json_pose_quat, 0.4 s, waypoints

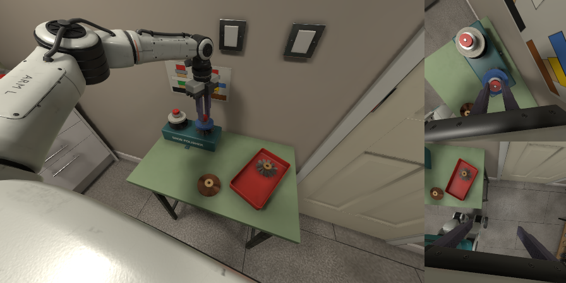R 320 -312 373, 0 0 -100, 0 -100 0, 128. L 595 252 161, 0 0 -100, 94 -33 0, 30. Base. Head 22 48. Camera 144 30 546, 62 25 -74, 38 -93 0
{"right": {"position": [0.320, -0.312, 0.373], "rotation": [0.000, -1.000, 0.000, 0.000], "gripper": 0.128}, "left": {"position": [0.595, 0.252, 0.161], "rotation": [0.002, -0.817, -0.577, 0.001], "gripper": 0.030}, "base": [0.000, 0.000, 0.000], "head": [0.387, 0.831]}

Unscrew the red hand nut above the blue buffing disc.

{"left": {"position": [0.595, 0.253, 0.161], "rotation": [-0.001, -0.486, -0.874, -0.002], "gripper": 0.000}}
